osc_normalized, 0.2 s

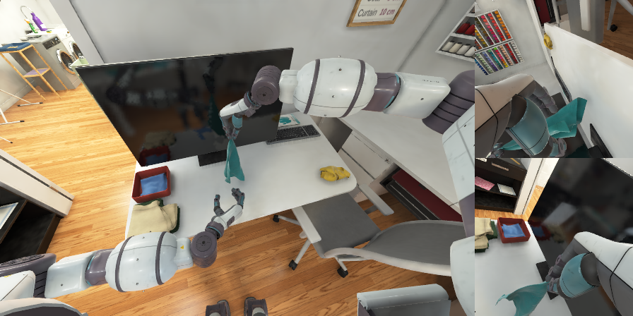R 617 -31 648, 0 0 -100, 60 80 0, 0, tips 21 52 154, 30 63 155, 10 59 154. L 459 13 426, 95 18 -27, -19 98 0, 54, tips 21 -21 153, 30 -95 155, 6 -95 154. Base. Head -5 48. Camera 103 -7 1073, 67 -6 -74, -9 -100 0

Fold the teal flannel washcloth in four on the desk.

[0.002, 0.000, 0.004, 0.000, -0.003, -0.124, 1.00, 0.000, 0.000, 0.000, 0.000, 0.000, 0.000, 0.000, 0.000, 0.000, 0.017, -0.031, -0.008, 0.000, 0.000, 0.000, 0.10, 0.000, 0.000, 0.000, 0.000, 0.000, 0.000, 0.000, 0.000, 0.000, 0.000, 0.000, 0.000, 0.000, 0.000]
